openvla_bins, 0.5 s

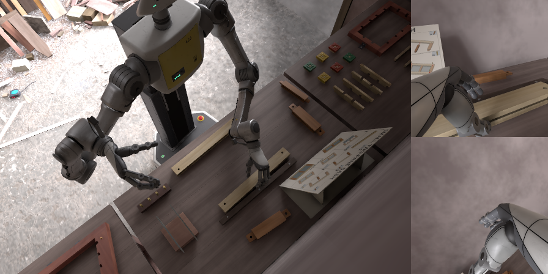R -149 72 897, 99 -4 14, 10 90 -42, 104, tips 9 -10 133, 25 112 135, 7 113 135, -11 113 131. L 218 195 1404, -13 86 49, -56 -47 68, 55, tips 13 -14 134, 25 -86 136, 7 -86 135, -11 -87 131. Base. Camera 1388, -8 -45 -89

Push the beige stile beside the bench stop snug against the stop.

128 128 128 128 128 128 255 128 128 128 128 128 128 128 128 128 128 128 128 134 134 124 128 128 128 130 128 126 129 128 128 128 128 128 128 128 128 128 128 128 128
